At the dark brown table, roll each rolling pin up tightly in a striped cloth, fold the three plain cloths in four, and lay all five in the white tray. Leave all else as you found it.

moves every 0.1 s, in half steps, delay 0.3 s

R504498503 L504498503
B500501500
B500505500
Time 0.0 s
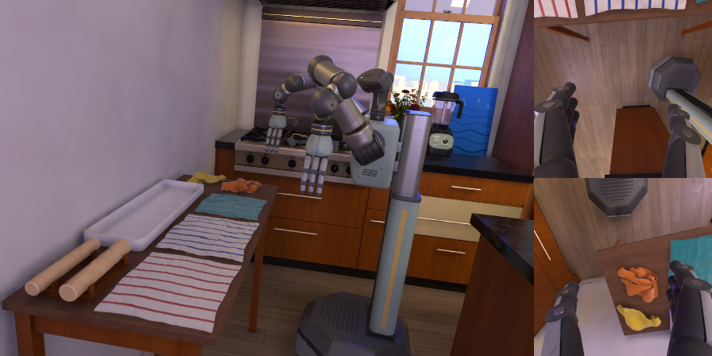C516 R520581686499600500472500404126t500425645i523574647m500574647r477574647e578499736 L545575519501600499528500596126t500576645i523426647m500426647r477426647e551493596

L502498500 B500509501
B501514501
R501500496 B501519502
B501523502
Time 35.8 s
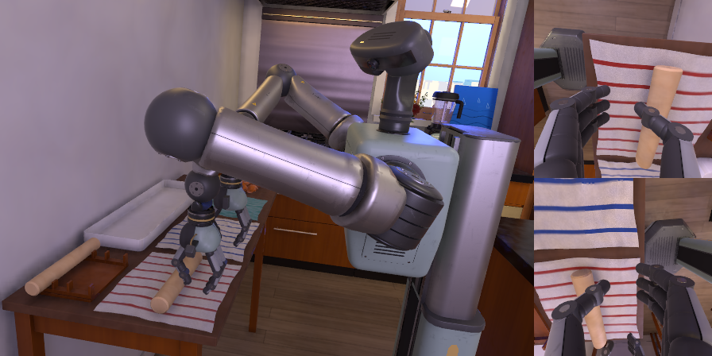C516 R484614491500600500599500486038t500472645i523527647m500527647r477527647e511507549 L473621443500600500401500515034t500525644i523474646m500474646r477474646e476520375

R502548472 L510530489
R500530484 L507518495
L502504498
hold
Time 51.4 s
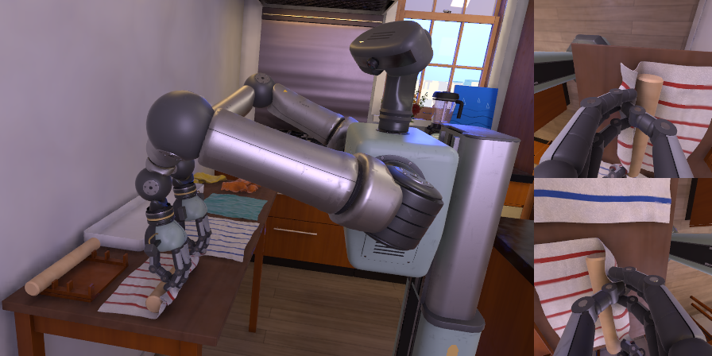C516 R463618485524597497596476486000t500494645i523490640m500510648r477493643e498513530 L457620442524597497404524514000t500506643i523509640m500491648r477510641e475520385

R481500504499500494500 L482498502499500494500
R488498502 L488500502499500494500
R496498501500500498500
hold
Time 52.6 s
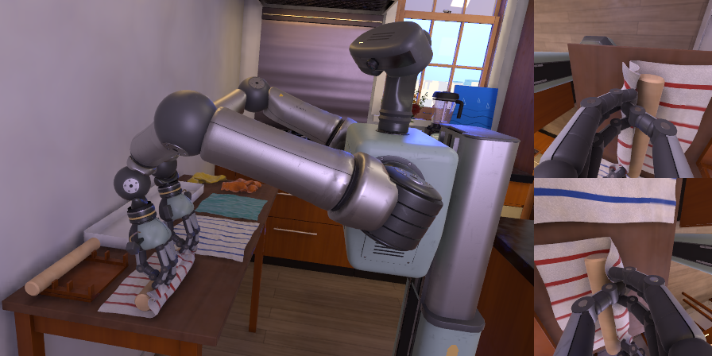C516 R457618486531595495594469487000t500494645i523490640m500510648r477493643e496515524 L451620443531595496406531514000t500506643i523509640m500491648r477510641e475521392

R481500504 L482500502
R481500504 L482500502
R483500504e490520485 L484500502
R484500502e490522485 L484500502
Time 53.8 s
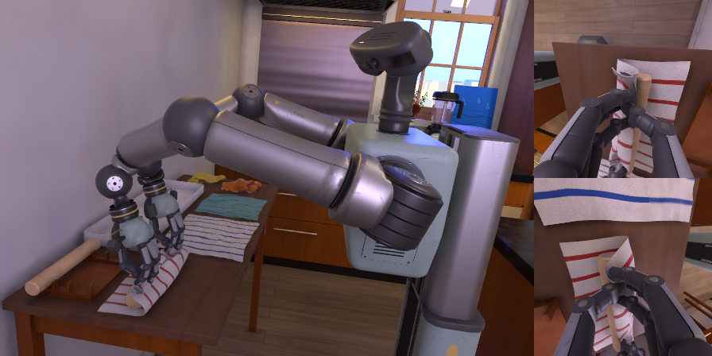C516 R445619488531595495594469487000t500494645i523490640m500510648r477493643e492521514 L440620445530595496406531514000t500506643i523509640m500491648r477510641e475524403

R502498500 L504504497
hold
hold
R500498500501500504500t500523485i500502500m500481492r500496497 L500502498500500502500t500481488i500499500m500519492r500501499
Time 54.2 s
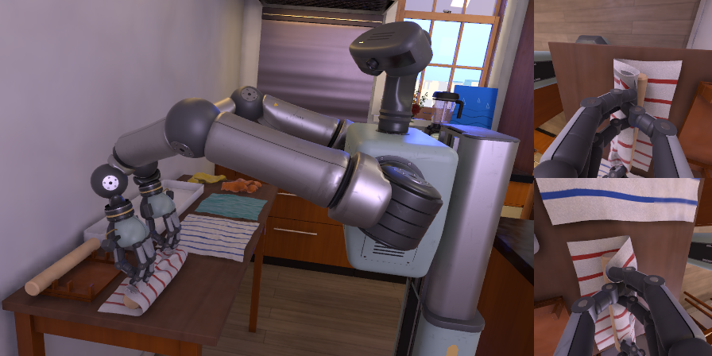C516 R444619488531595495594469487000t500494645i523490640m500510648r477493643e492522512 L438620445530595496406531514000t500506643i523509640m500491648r477510641e475524405

R498498502t500510492i500512504m500492496r500508501 L498502498499500504500t500493494i500488504m500508496r500489503
R498496502499500504500t500489499i500528507m500508499r500524504 L498502498499498506500t500512500i500478505m500491498r500472505
R498496500499500506500t500476501i500532506m500516499r500530504 L498500498499498506500t500523502i500466506m500482499r500467506
R498496500501500506500t500473501i500523502m500518499 L500498500501500504500t500526503i500470504m500481499r500474503
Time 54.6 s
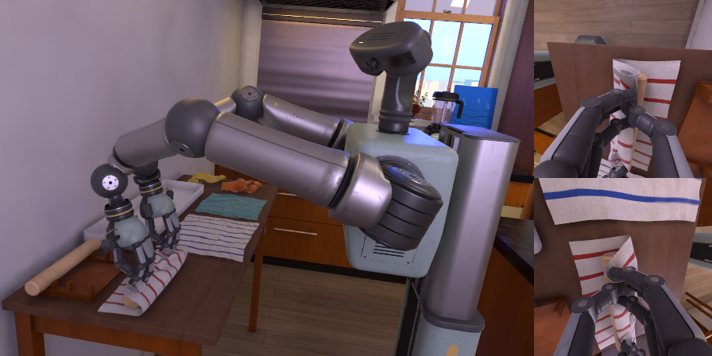C516 R443619488529596496595470487000t500495644i523493641m500511648r477495643e492521513 L438620445529596496405529514000t500506643i523508641m500491648r477509641e475524405

R498496500501500506500t500481501i500516500m500513500r500517501 L500496502501500506500t500523502i500477502m500486500r500482501
R498496500501500506500t500491500m500506500 L498496502501500506500t500510500i500490500m500494500r500491500
R498496500501500506500 L496496499501500506500t500502500i500498500
R496496499 L496496499
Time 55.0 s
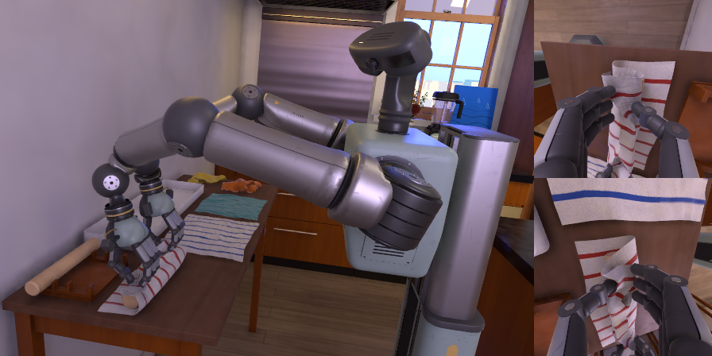C516 R442618488525597496596474486036t500473645i523523646m500527647r477523647e492520515 L436620445525597497404525514036t500528645i523474647m500474646r477477646e475523402

R496496501499500504500 L496496499499500504500
R496498501501500506500 L496496501501500506500
R498498502501500506500 L498496502501500506500
R498496500501500506500 L498496500501500506500
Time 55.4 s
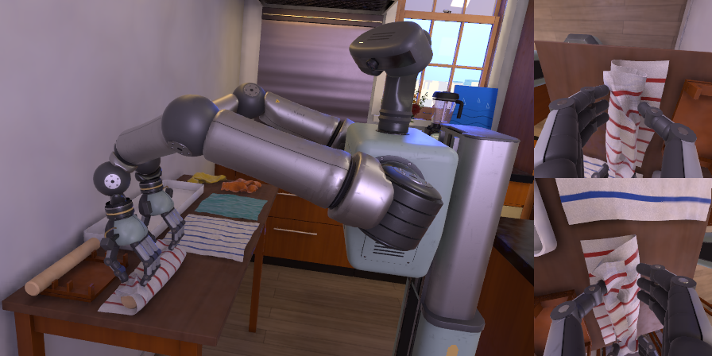C516 R440618488522598497597478486041t500470645i523528646m500528647r477528647e493519516 L435620445522598497403522514041t500530645i523472647m500472646r477472647e475523401

R496496501 L496496499
R500498500500500502500 L498496500500500502500
L502498500500500502500
R502498500
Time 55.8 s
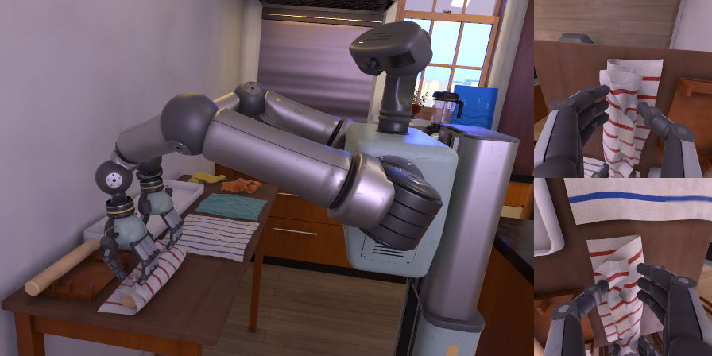C516 R439617489518598498597482486041t500470645i523528646m500528647r477528647e493519518 L433619446518598498403518514040t500530645i523472647m500472646r477472647e475522399

hold
L502498498
hold
hold
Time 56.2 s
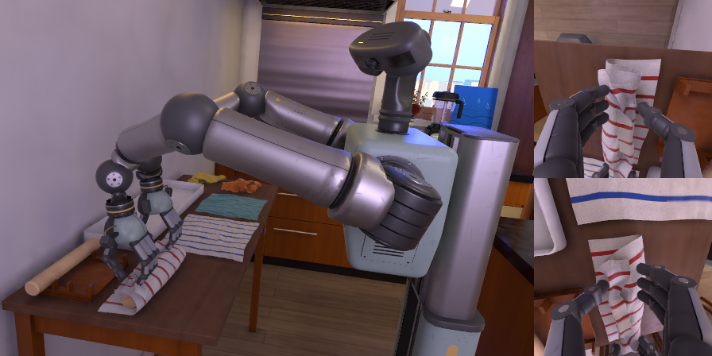C516 R439617489517598497597482486041t500470645i523528646m500528647r477528647e493519518 L433619446517599498402517514040t500530645i523472647m500472646r477472647e475522399

R506500499 L504500499
hold
R504498501 L504498499
hold
hold
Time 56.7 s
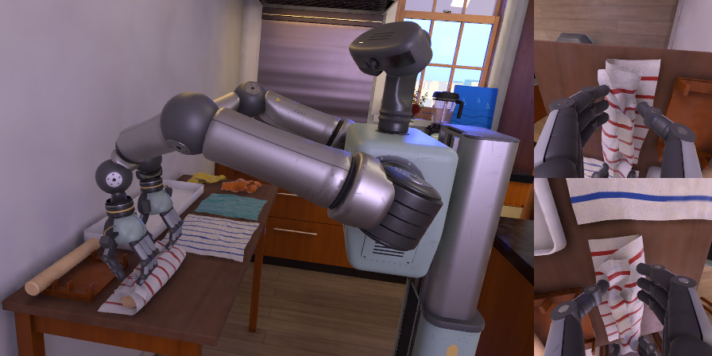C516 R439617488517598497597482486041t500470645i523528646m500528647r477528647e493519518 L433619446517598498403517514040t500530645i523472647m500472646r477472647e475522399

R502498500500500502500 L502496500
R496490501501500506500 L496488499501500506500
R490480501502500512500 L490480501502500512500
R492474501502500514500 L492476501502500514500
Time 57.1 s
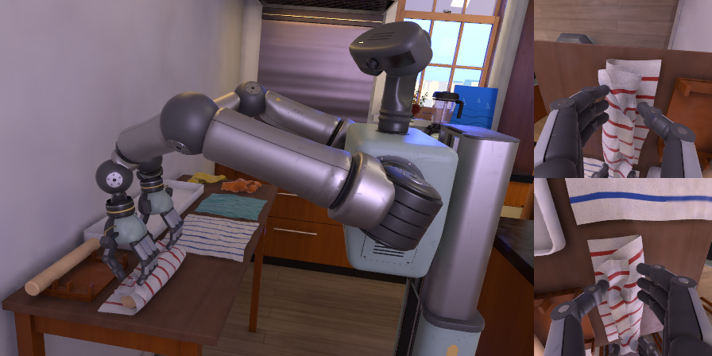C516 R439617489517599497598483486041t500470645i523528646m500528647r477528647e494518519 L433619446517598498403517514040t500530645i523472647m500472646r477472647e475522399

R498474500502500514500 L498474500502500514500
R502474500502500514500 L502472500502500514500
R506472501502500512500 L504472499502500514500
R508472499500500512500 L506472499502500514500
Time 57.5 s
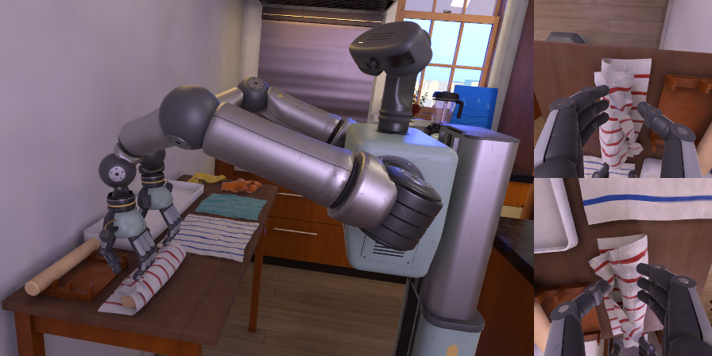C516 R436613489507600499599493486041t500470645i523528646m500528647r477528647e496514522 L431615446507600499401507514040t500530645i523472647m500472646r477472647e476518394

R508472499500502514500 L508472499500500512500
R508472497502500514500 L510470499500500512500
R510472499502500512500 L510472499502500512500
R508482499 L508482497
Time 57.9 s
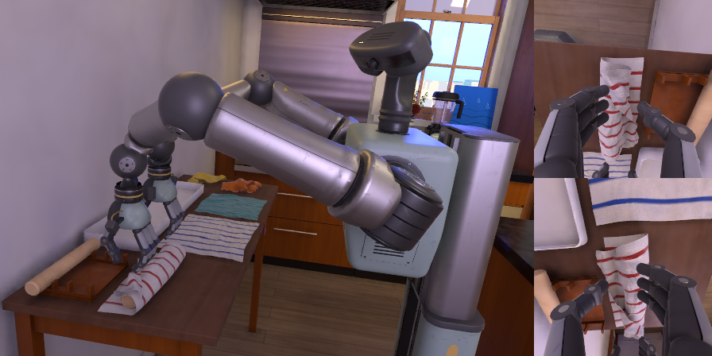C516 R437607489497600500599503486041t500470645i523528646m500528647r477528647e500510528 L432609446497600500401497514040t500530645i523472647m500472646r477472647e477513388

hold
L500500500500500500500
hold
hold
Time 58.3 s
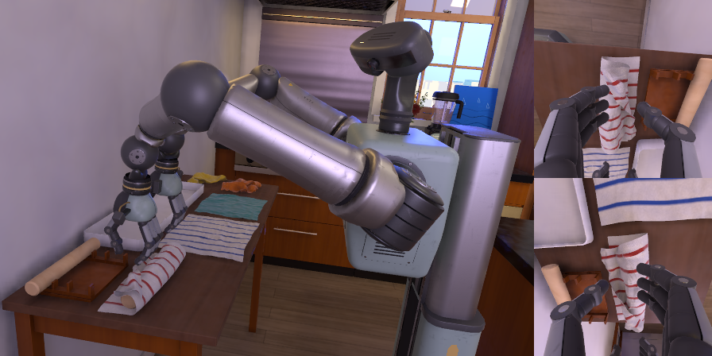C516 R438603489491600501599509486041t500470645i523528646m500528647r477528647e502507531 L433605446492600501401491514040t500530645i523472647m500472646r477472647e479510385

hold
L506498499
hold
L502498500
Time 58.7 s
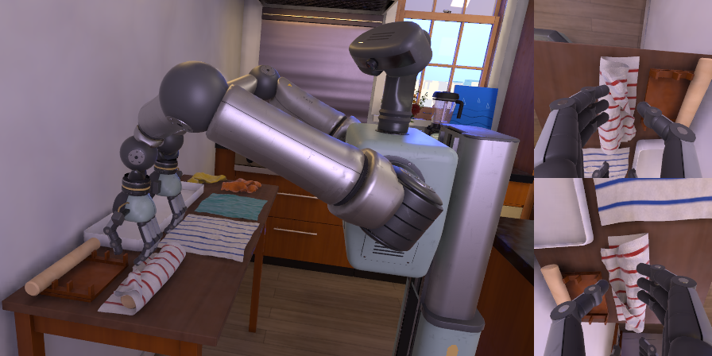C516 R438603489492600501599508486041t500470645i523528646m500528647r477528647e502507531 L433605446492600501401491514040t500530645i523472647m500472646r477472647e479510385

hold
hold
hold
R501498496501500510500t500503500i500497500m500496500r500496500 L508498499499500504500t500504500i500496500m500496500r500496500
